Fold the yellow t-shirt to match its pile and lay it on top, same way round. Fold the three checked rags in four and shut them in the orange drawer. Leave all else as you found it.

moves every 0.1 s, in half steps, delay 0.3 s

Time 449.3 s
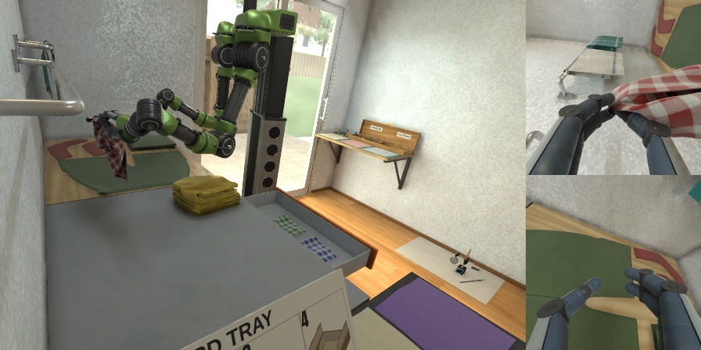C521 R341588598424557470440453564032t500475646i512524647m488524647e443583662 L365555491413496548496600502000t500507646i512493647m488495647e461575528

L464468539505496508500
L464466539503496507500
L466466540503496507500
L466466540503494507500
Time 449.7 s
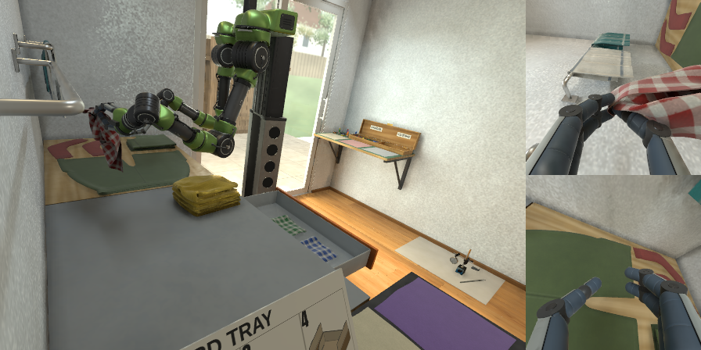C521 R341588598424557470440453564032t500475646i512524647m488524647e443583662 L359550497411491545492600504000t500507646i512493647m488495647e459575531

L466468540503494507500
L466468540503494507500
L466468540505494508500
L468468536505496508500
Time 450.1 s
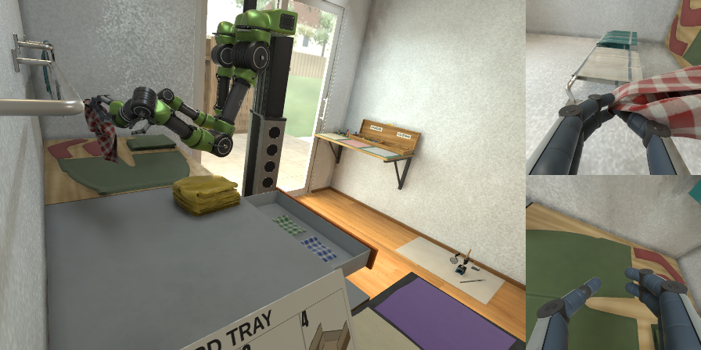C521 R341588598424557470440453564032t500475646i512524647m488524647e443583662 L352544504410487543489599506000t500507646i512493647m488495647e457576533

L477476528
L489486514501498503500
hold
hold
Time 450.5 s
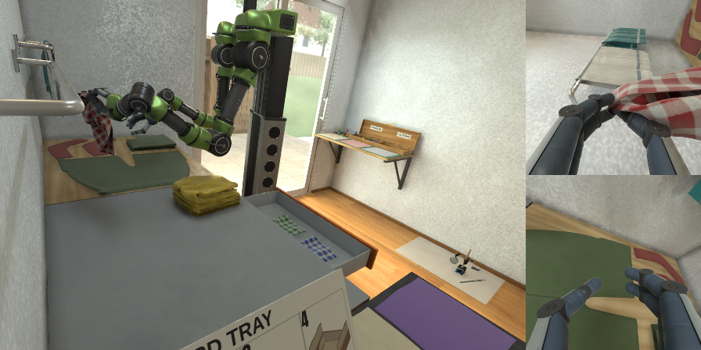C521 R341588598424557470440453564032t500475646i512524647m488524647e443583662 L347539510410483540485599507000t500507646i512493647m488495647e456576535

hold
hold
hold
L503500502
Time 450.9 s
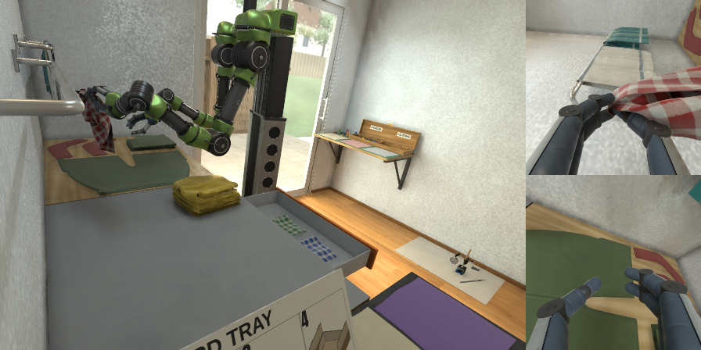C521 R341588598424557470440453564032t500475646i512524647m488524647e443583662 L346539510410483540484599507000t500507646i512493647m488495647e455576535

hold
hold
hold
L502498501
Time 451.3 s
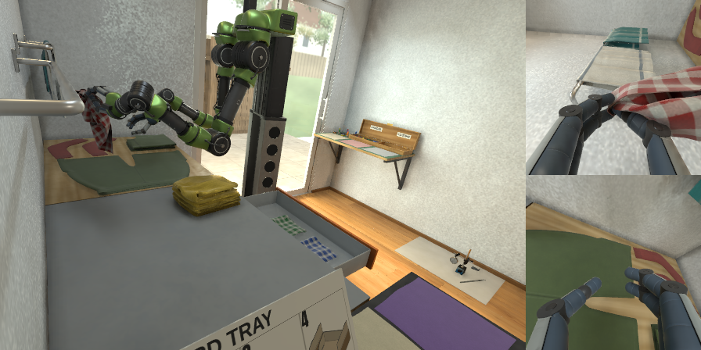C521 R341588598424557470440453564032t500475646i512524647m488524647e443583662 L346539510410483540485599507000t500507646i512493647m488495647e455576535

hold
B497500501
B487499503
B474498507
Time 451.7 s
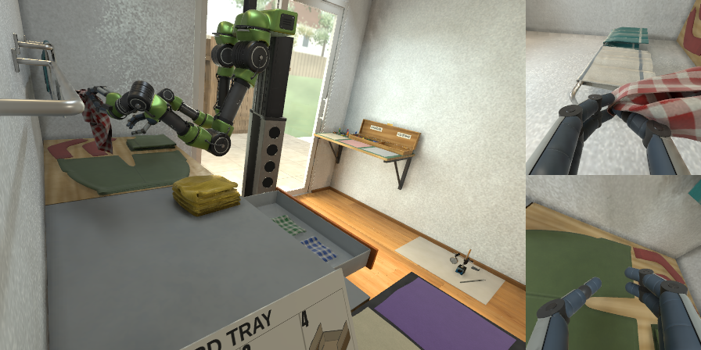C521 R341588598424557470440453564032t500475646i512524647m488524647e443583662 L346539510410483540485599507000t500507646i512493647m488495647e455576535

B462497510
B452497512
B443496514
B437495516
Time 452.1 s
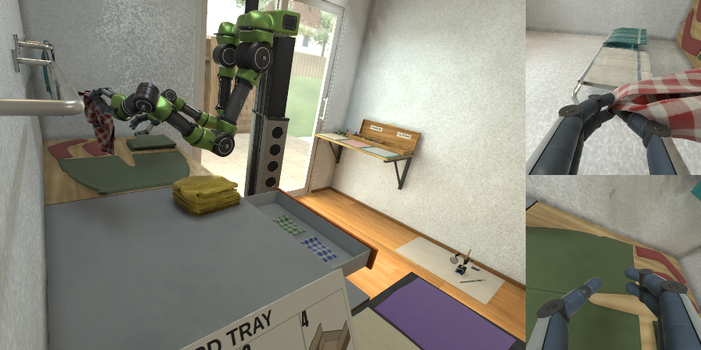C521 R349589599424558469438453563032t500475646i512524647m488524647e451583666 L356540511409483538485599507000t500507646i512493647m488495647e466576539

B435495517
B436495517
B439496517
B443496515
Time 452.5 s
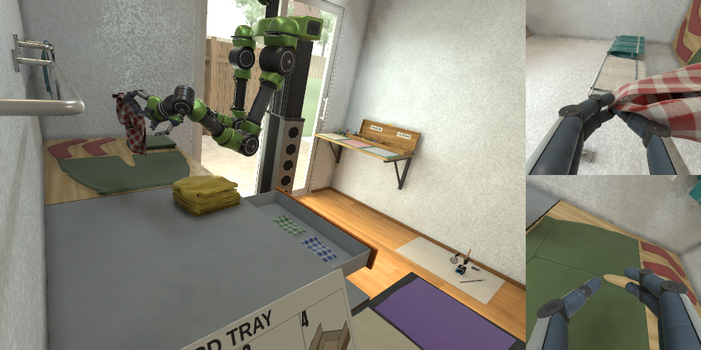C521 R374588605426557466436453560032t500475646i512524647m488524647e472583675 L385539518407483534484599506000t500507646i512493647m488495647e492576550

B451497513
B461497510
B473498507
B486499504
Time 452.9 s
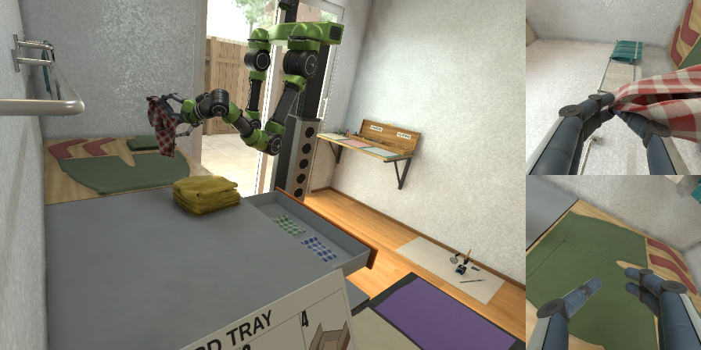C521 R397588611427557462433453557032t500475646i512524647m488524647e491583685 L412539524406483530484599505000t500507646i512493647m488495647e517576561

B496502502
B497508501
B493516502
B489525505
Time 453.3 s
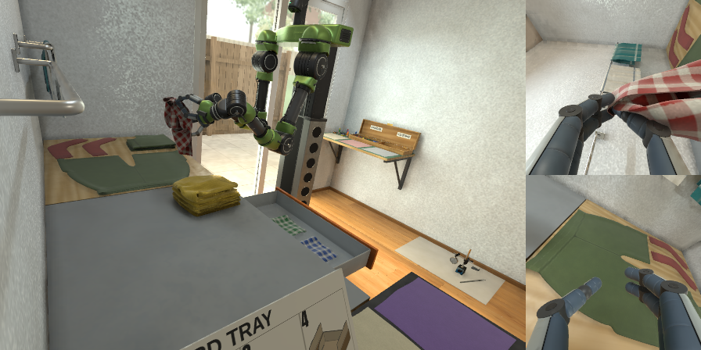C521 R404588613428557461432453556032t500475646i512524647m488524647e497583688 L420538527406483528484599505000t500507646i512493647m488495647e525576564

B485533507
B481540508
B479547508
B477552510
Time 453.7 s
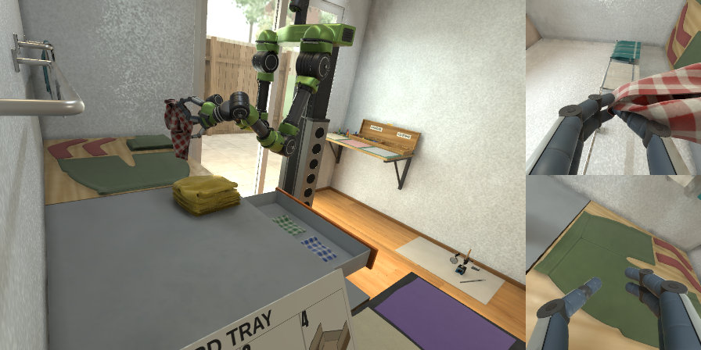C521 R411589605428557460431453555032t500475646i512524647m488524647e505583682 L428539519405483527484599505000t500507646i512493647m488495647e534576558

B475556511
B472560512
B471563512
B470565512
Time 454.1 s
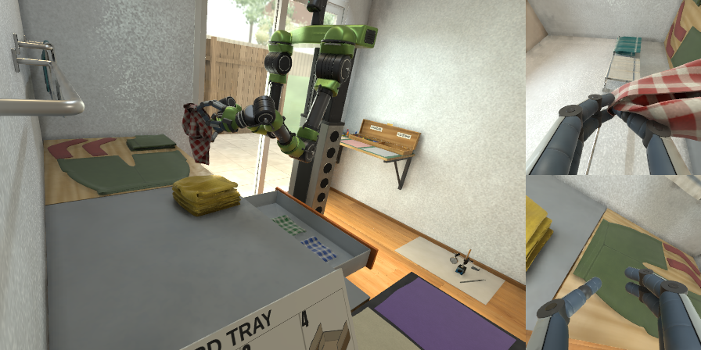C521 R432589586430557458430453553032t500475646i512524647m488524647e523583667 L451539501404483524484599505000t500507646i512493647m488495647e555576543

B470566512
B470565513
B471563513
B472561512
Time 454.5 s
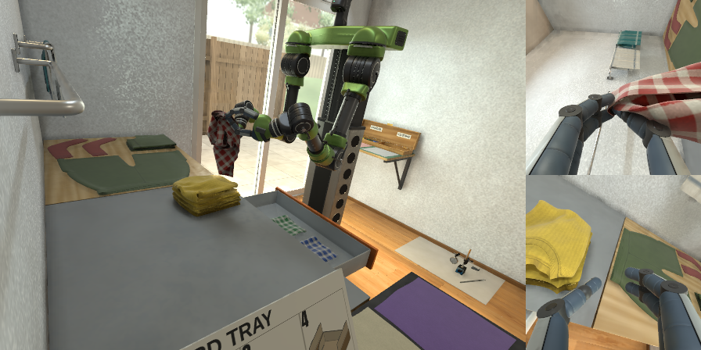C521 R459588565431557456428453551032t500475646i512524647m488524647e546583648 L481539480404483521483599504000t500507646i512493647m488495647e583576526

B474557510
B477552510
B479546509
B482540508
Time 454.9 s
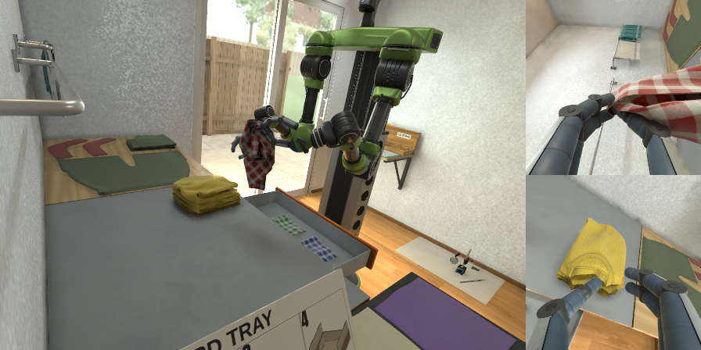C521 R485588545432557454426452548032t500475646i512524647m488524647e569583631 L510539461403483518483599504000t500507646i512493647m488495647e610576511

B485533506
B489526505
B492518503
B496509502
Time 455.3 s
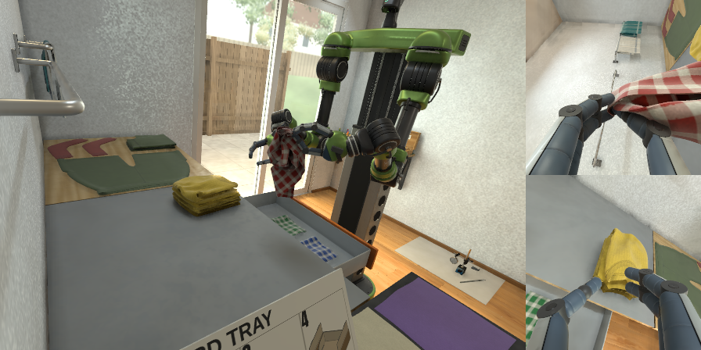C521 R502588532434557452425452547032t500475646i512524647m488524647e585583620 L530539449403483515483598503000t500507646i512493647m488495647e629576501

hold
hold
hold
hold
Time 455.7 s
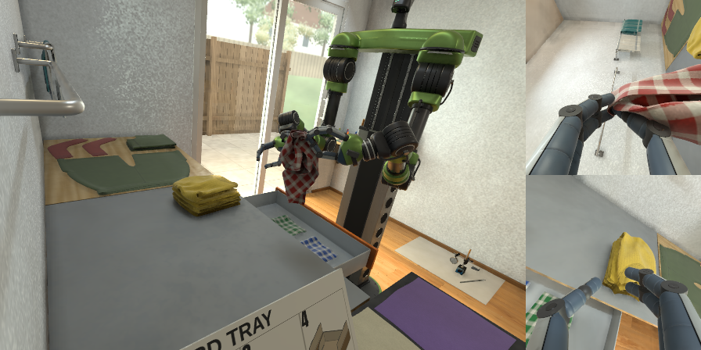C521 R507588528434557452425452546032t500475646i512524647m488524647e589583617 L536539445403483515483599503000t500507646i512493647m488495647e634576498

hold
hold
hold
hold
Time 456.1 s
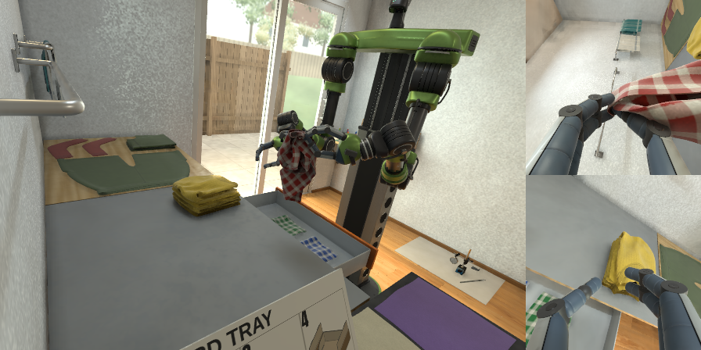C521 R507588529434557451425453546032t500475646i512524647m488524647e589583618 L535539446403483515483599503000t500507646i512493647m488495647e634576498

hold
hold
hold
hold
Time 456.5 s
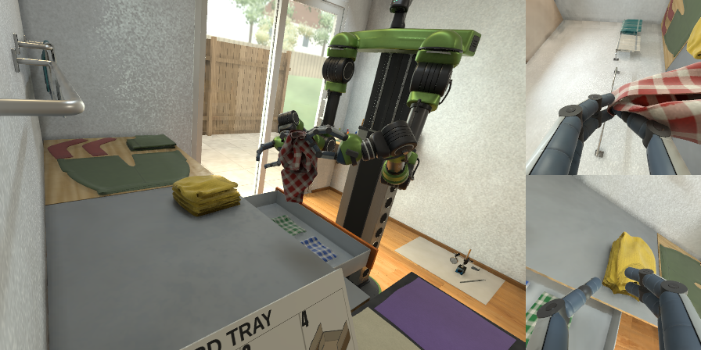C521 R507588529434557451425453546032t500475646i512524647m488524647e589583617 L535539446403483515483599503000t500507646i512493647m488495647e634576498

hold
L501498503
hold
hold
hold
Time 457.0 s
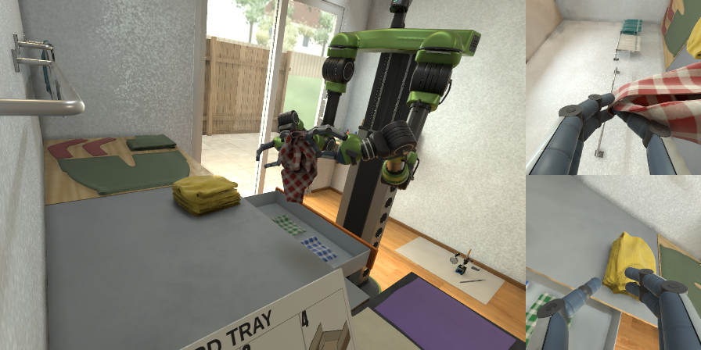C521 R507588529434557451425453546032t500475646i512524647m488524647e589583617 L535539446403483515483599503000t500507646i512493647m488495647e634576498

hold
hold
hold
hold
hold
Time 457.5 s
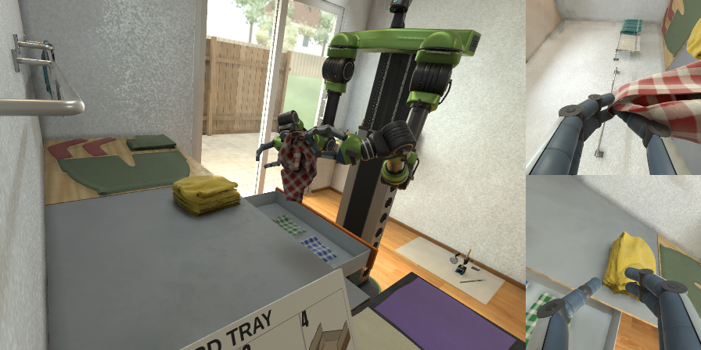C521 R507588529434557451425453546032t500475646i512524647m488524647e589583618 L535539446403483515483599503000t500507646i512493647m488495647e634576498

hold
R516502489490500501500
R531506473481500500500
R545510462474500500500
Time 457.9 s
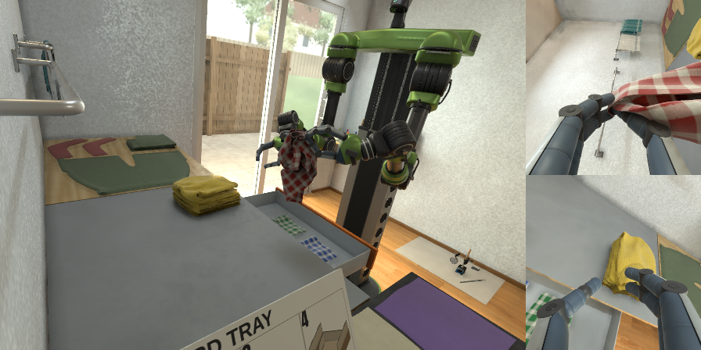C521 R507588529434557451425453546032t500475646i512524647m488524647e589583618 L535539446403483515483599503000t500507646i512493647m488495647e634576498

R548510457471500501500
R549510460471500501500
R548510457470500502500
R547510459471500501500
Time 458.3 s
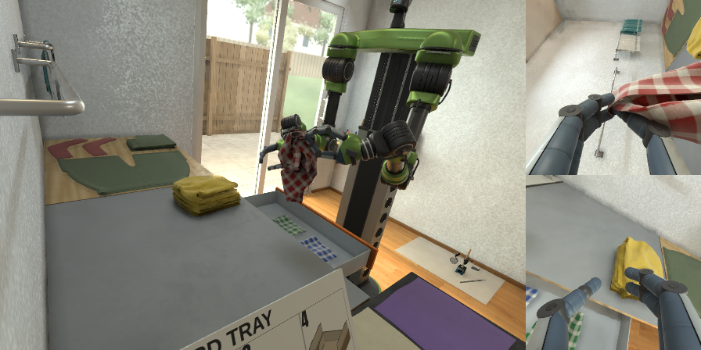C521 R513590523434551445425458552032t500475646i512524647m488524647e593582622 L535539446403483515483599503000t500507646i512493647m488495647e634576498

R548510457470498502500
R549510460471498501500
R550510458469498500500
R549510460469500500500
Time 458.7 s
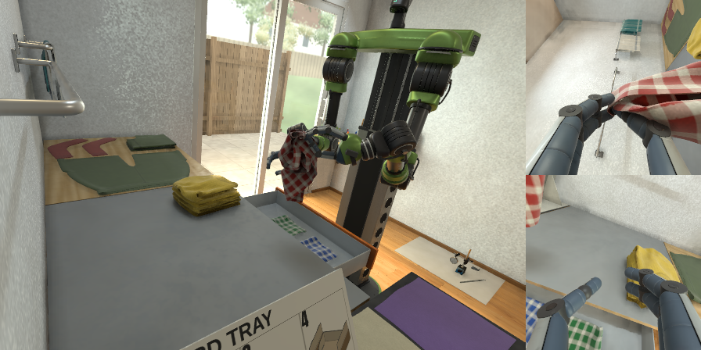C521 R520591515433541438426467558032t500475646i512524647m488524647e596582627 L535539446403483515483599503000t500507646i512493647m488495647e634576498

R547510456469498500500
R539510453471492501500
R530510448472484499500
R525508445472478499500
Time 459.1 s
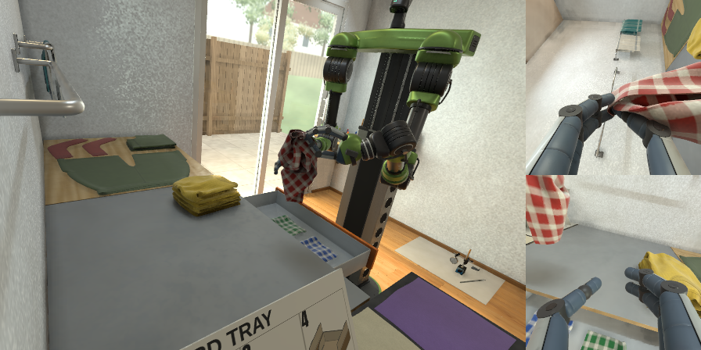C521 R528593507433529431425477563032t500475646i512524647m488524647e596581631 L535539446403483515483599503000t500507646i512493647m488495647e634576498

R522508443471476498500
R522508443471476498500
R520508442471476498500
R522508443471474498500
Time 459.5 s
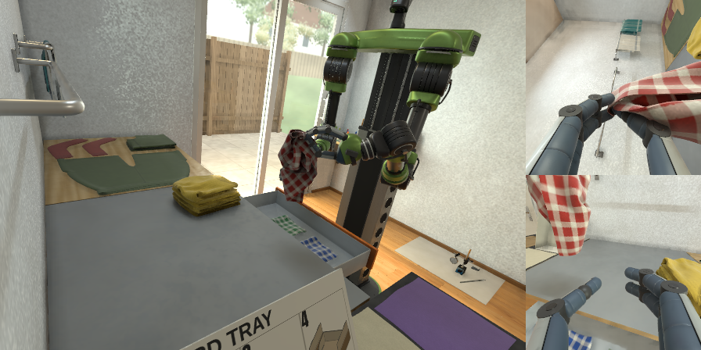C521 R533594498441518421419488557032t500475646i512524647m488524647e594582628 L535539446403483515483599503000t500507646i512493647m488495647e634576498

R520506446471476498500
R513502464479482499500
R507500481
hold
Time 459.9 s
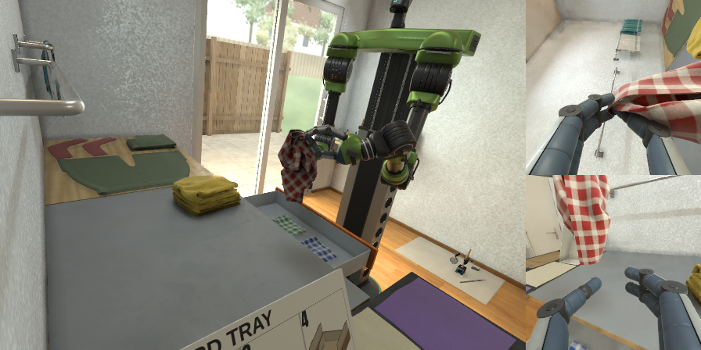C521 R537596488453504412412497547032t500475646i512524647m488524647e590582620 L535539446403483515483599503000t500507646i512493647m488495647e634576498

hold
hold
hold
hold
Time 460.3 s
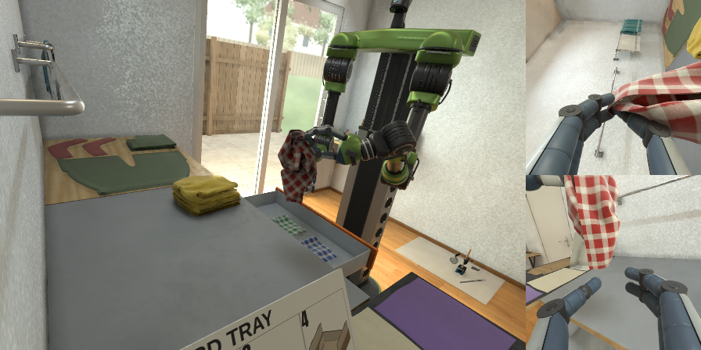C521 R538596485457500410410500543032t500475646i512524647m488524647e588583617 L535539446403483515483599503000t500507646i512493647m488495647e634576498

hold
R500498504
hold
hold
hold
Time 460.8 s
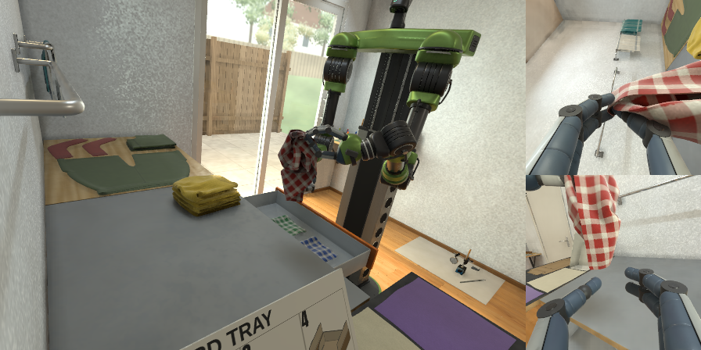C521 R538596485457500410410500543032t500475646i512524647m488524647e588583617 L535539446403483515483599503000t500507646i512493647m488495647e634576498

hold
hold
hold
hold
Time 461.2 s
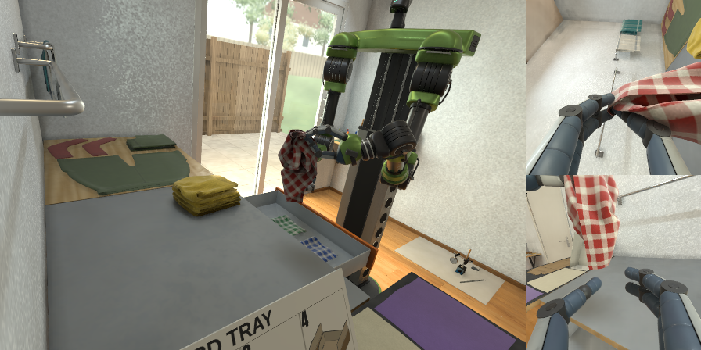C521 R538596485457500410410500543032t500475646i512524647m488524647e588583617 L535539446403483515483599503000t500507646i512493647m488495647e634576498

L500498507500492500500
L501498513500486500500
L502498515500480500500
L501498517500478500500
L501498517500476500500
L501498517499476502500
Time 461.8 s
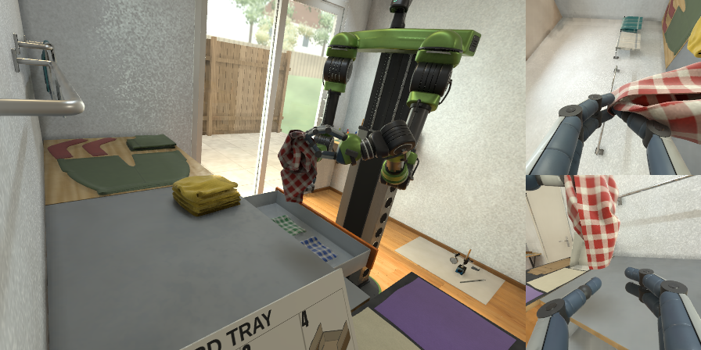C521 R538596485457500410410500543032t500475646i512524647m488524647e588583617 L535539446402483510483599502000t500507646i512493647m488495647e635577501

L502498515499478502500
L502498515500478500500
L502498515500478500500
L501498517500476500500
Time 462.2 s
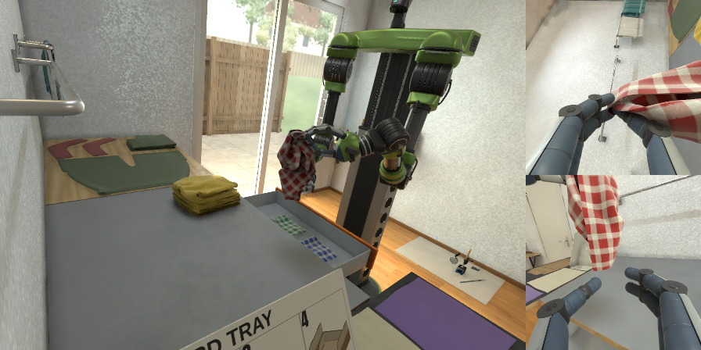C521 R538596485457500410410500543032t500475646i512524647m488524647e588583617 L535539448402483497483599500000t500507646i512493647m488495647e638579508

L501498517500476500500
L501498517500476500500
L499498516499478502500
L500498514499478502500
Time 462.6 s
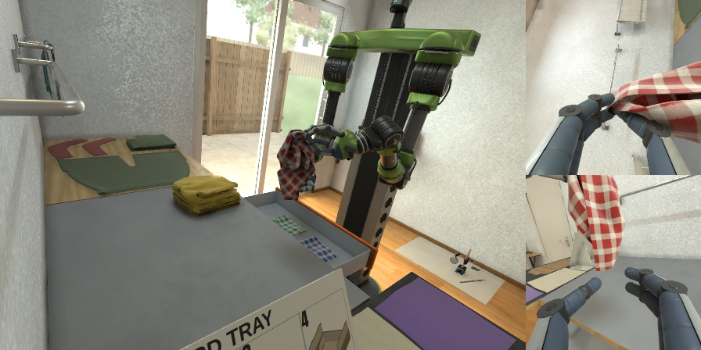C521 R538596485457500410410500543032t500475646i512524647m488524647e588583617 L535539450403483484483599498000t500507646i512493647m488495647e640580513

R502498501 L500498514500478500500
L502498515500476500500
L501498517500476500500
L501498517500478500500
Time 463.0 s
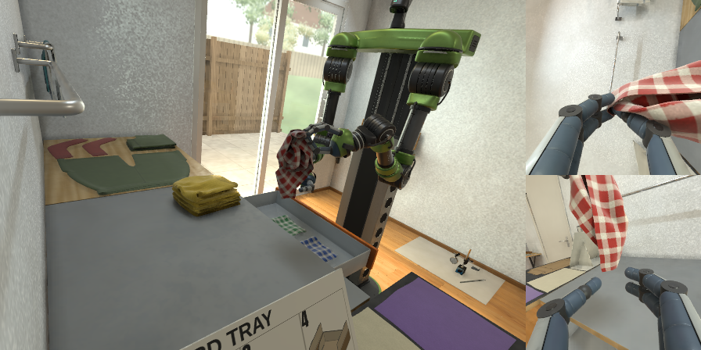C521 R538596485457500410410500543032t500475646i512524647m488524647e588583617 L535539452406483471484599495000t500507646i512493647m488495647e642581517

L501498517500478500500
L500498514500478500500
L500500514500476500500
L500498514499478502500
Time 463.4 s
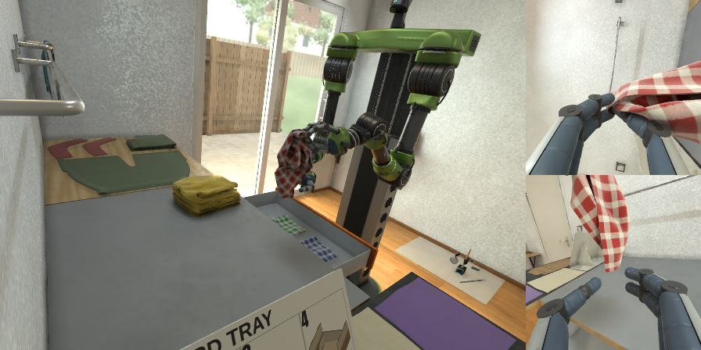C521 R538596485457500410410500543032t500475646i512524647m488524647e588583617 L535539454410483459485599493000t500506646i512493647m488495647e644582521

L501498513499484502500
hold
hold
L502498501
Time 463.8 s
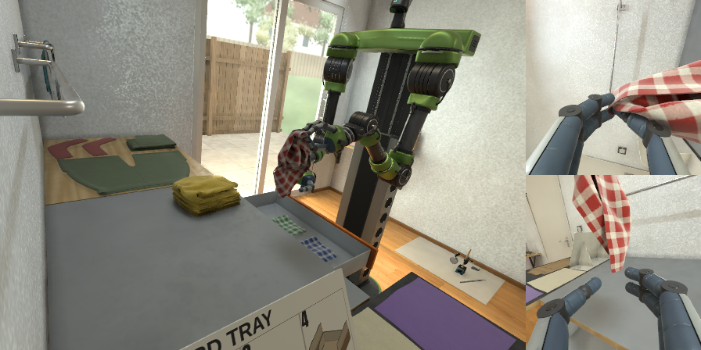C521 R538596485457500410410500543032t500475646i512524647m488524647e588583617 L535539456417483447486599491000t500506646i512493647m488495647e644582522

hold
hold
hold
hold
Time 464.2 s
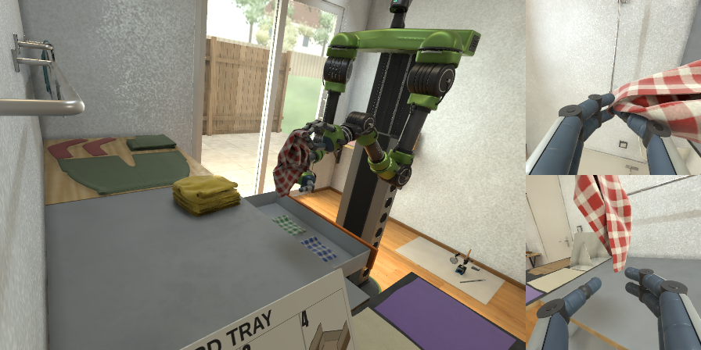C521 R538596485457500410410500543032t500475646i512524647m488524647e588583617 L535539457418483446485598491000t500506646i512493647m488495647e644582523

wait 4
R499496494500506500500
R494496487498510499500
R492494479498514499500
R492496476500514500500
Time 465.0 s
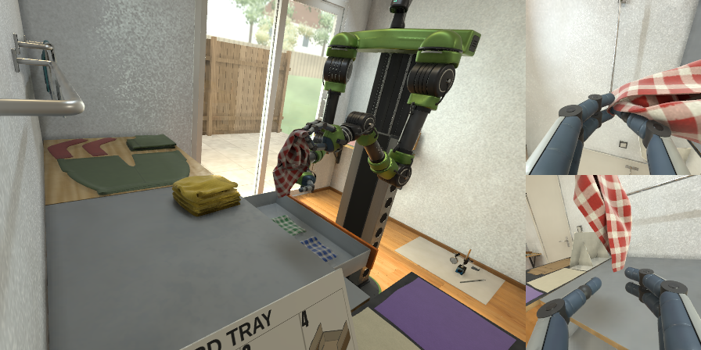C521 R538596485457500410410500543032t500475646i512524647m488524647e588583617 L535539456418483446485598491000t500506646i512493647m488495647e644582523

R493496477500514500500
R491496478500516500500
R491494478499516502500
R491494478499514502500
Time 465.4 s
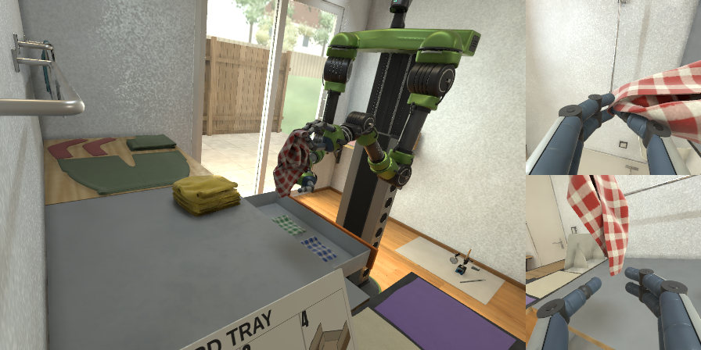C521 R536595482450500413413500550032t500475646i512524647m488524647e587583615 L535539456418483446485599491000t500506646i512493647m488495647e644582523

R491496478500510500500
R488498478
R485498479
R485498479
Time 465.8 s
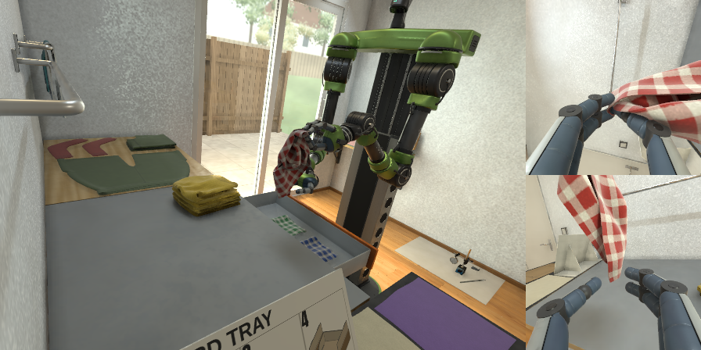C521 R534595478443499418418500557032t500475646i512524647m488524647e586582611 L535539456418483446485598491000t500506646i512493647m488495647e644582523

R485498479
R487498480
R491500487
hold
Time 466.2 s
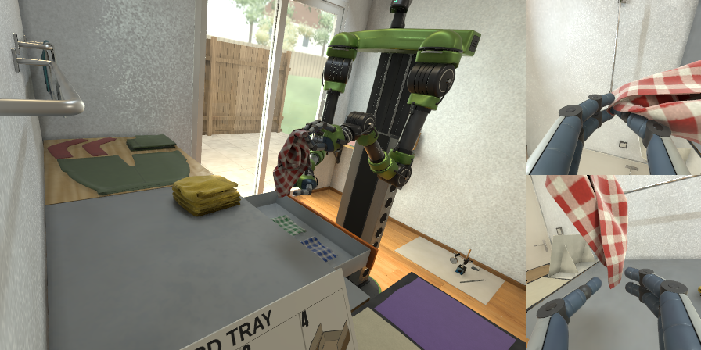C521 R531594474441500419419500559032t500475646i512524647m488524647e584582607 L535539456418483446485599491000t500506646i512493647m488495647e644582523

R500498500
hold
hold
hold
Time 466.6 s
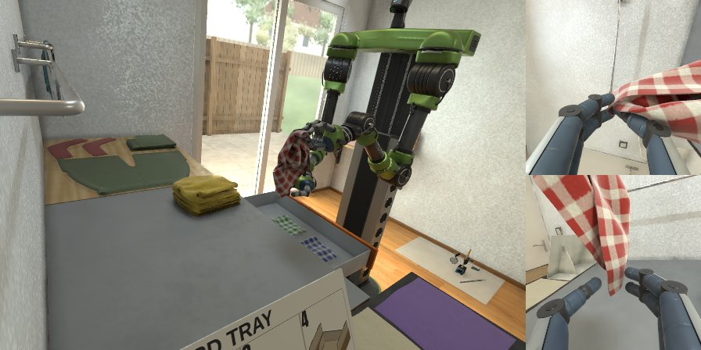C521 R530595471442500419419500558032t500475646i512524647m488524647e583582605 L535539456418483446485598491000t500506646i512493647m488495647e644582523

Rt500505500i500495500m500495500
hold
Rt500505500i500495500m500495500
Rt500505500i500494500m500495500
Rt500505500i500495500m500495500
Rt500505500i500494500m500495500
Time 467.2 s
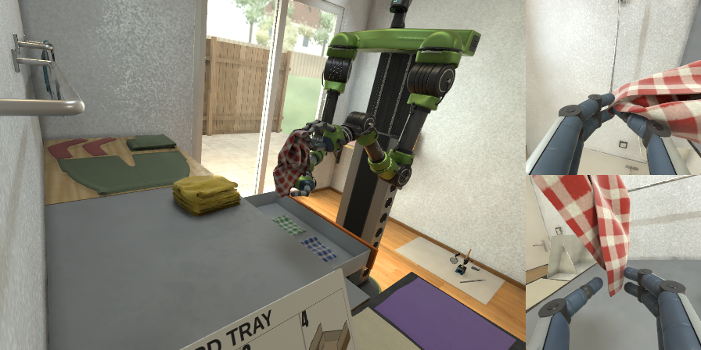C521 R530594471442500419419500558025t500479646i512520647m488520647e583582605 L535539456418483446485599491000t500506646i512493647m488495647e644582523

Rt500505500i500494500m500495500
Rt500505500i500494500m500495500
Rt500505500i500494500m500495500
Rt500505500i500494500m500495500
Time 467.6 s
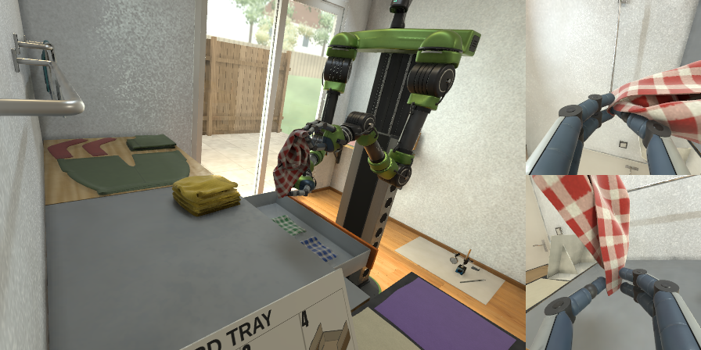C521 R530594471442500419419500558014t500484646i512515647m488515647e583582605 L535539456418483446485598491000t500506646i512493647m488495647e644582523

Rt500505500i500494500m500495500
Rt500505500i500494500m500495500
Rt500505500i500494500m500494500
Rt500506500i500494500m500494500
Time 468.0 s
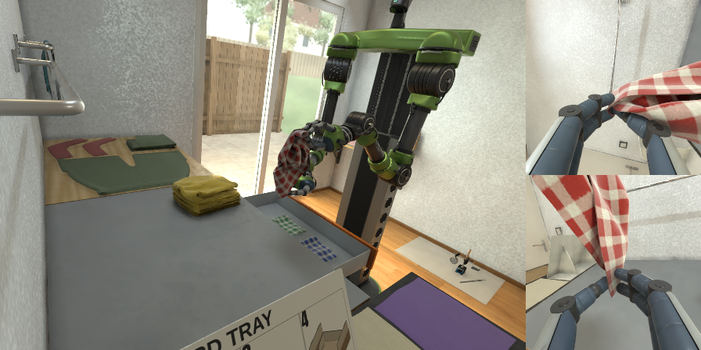C521 R530594471442500419419500558002t500490646i512508647m488509647e583582605 L535539456418483446485598491000t500506646i512493647m488495647e644582523

Rt500507500i500494499m500494500
Rt500514493i500487494m500489495
Rt500527484i500477488m500479489
Rt500535475i500470482m500472483
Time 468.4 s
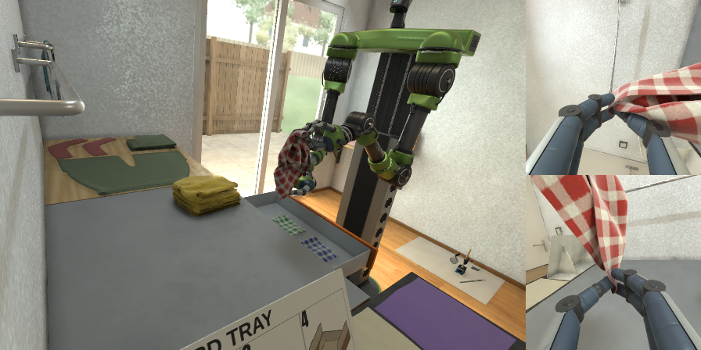C521 R530594471442500419419500558000t500492647i512505649m488505648e583582605 L535539456418483446485598491000t500506646i512493647m488495647e644582523

hold
Rt500533477
hold
hold
hold
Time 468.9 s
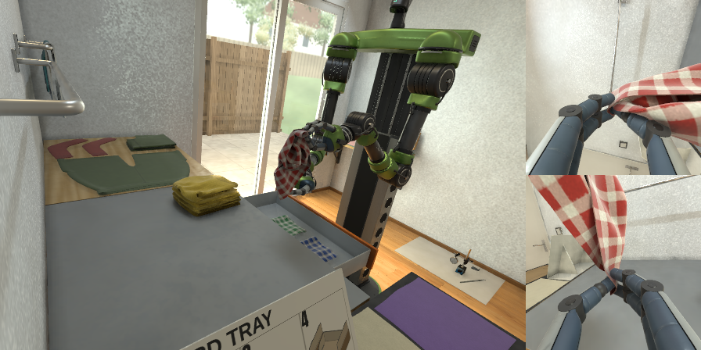C521 R530594471442500419419500558000t500495646i512504648m488502647e583582605 L535539456418483446485598491000t500506646i512493647m488495647e644582523

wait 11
R496488502505502510500 L508500491502502501500
R492476505510504518500 L514502481
R489466507515506526500 L520506472503502502500
R487464509516508527500 L521506471503502502500
R487462509518508528500 L522506469503502502500
R487462509518510528500 L522506469503502502500
R487462509518510528500 L522506469503502502500
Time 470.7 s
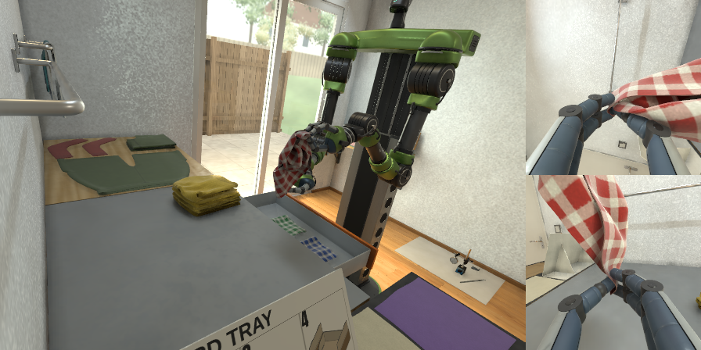C521 R528591472440499420421489560000t500495646i512504648m488502647e583582606 L537540453417483446485599492000t500506646i512493647m488495647e645582522

R487462509518508528500 L521508471503502502500
R489462507518508528500 L519508470503502502500
R489464507518508528500 L519508470503502502500
R487464506515508528500 L520506468502502504500
